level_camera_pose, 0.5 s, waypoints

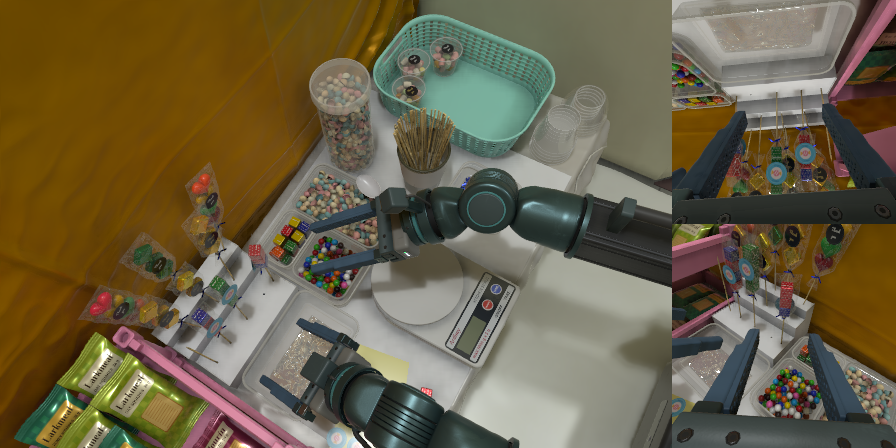R -102 675 264, -91 42 -5, -4 2 100, 51. L -154 726 128, -65 64 41, -54 0 -84, 80. Camera 843, -11 91 40, 99 12 0
R474669316409542495496502600051 L461681282435564541446500416080

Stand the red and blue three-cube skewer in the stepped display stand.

R478669316409542495496502600051 L463681281435564541446500416080
